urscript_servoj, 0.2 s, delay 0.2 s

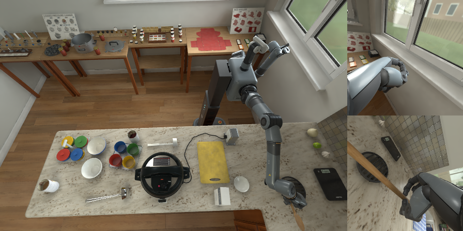R joints -10 120 -87 58 63 53 50, 197 -901 192, 3 -42 -91, 100 -6 7, 1, tips 17 32 108, 25 54 109, 6 44 67, -13 42 60. L joints 36 -6 -7 138 -35 -116 70, 500 220 349, 69 -32 -65, -42 -91 0, 0, tips 35 -77 94, 30 -110 120, 6 -40 64, -13 -37 59. Torso joints 720. Base. Camera -486 -918 1272, -1 51 -86, 100 -1 -1
servoj([-0.1669, 2.0881, -1.5171, 1.0128, 1.0915, 0.9252, 0.8647]) # right
rq_move(254) # right
set_thumb([0.017, 0.032, 0.108]) # right
set_index([0.025, 0.054, 0.109]) # right
set_middle([0.006, 0.044, 0.067]) # right
set_ring([-0.013, 0.042, 0.060]) # right
servoj([0.6248, -0.1009, -0.1174, 2.4113, -0.6084, -2.0304, 1.2228]) # left
rq_move(255) # left
set_thumb([0.035, -0.077, 0.094]) # left
set_index([0.030, -0.110, 0.120]) # left
set_middle([0.006, -0.040, 0.064]) # left
set_ring([-0.013, -0.037, 0.059]) # left
set_torso([0.720])
set_base([0.000, 0.000, 0.0000])

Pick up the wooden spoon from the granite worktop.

servoj([-0.1731, 2.0779, -1.5099, 1.0151, 1.0992, 0.9180, 0.8514]) # right
rq_move(255) # right
set_thumb([0.018, 0.035, 0.107]) # right
set_index([0.025, 0.052, 0.108]) # right
set_middle([0.006, 0.044, 0.066]) # right
set_ring([-0.014, 0.041, 0.060]) # right
servoj([0.5963, -0.0979, -0.1302, 2.4204, -0.6043, -2.0163, 1.2353]) # left
set_torso([0.764])
set_base([0.000, 0.000, -0.0001])
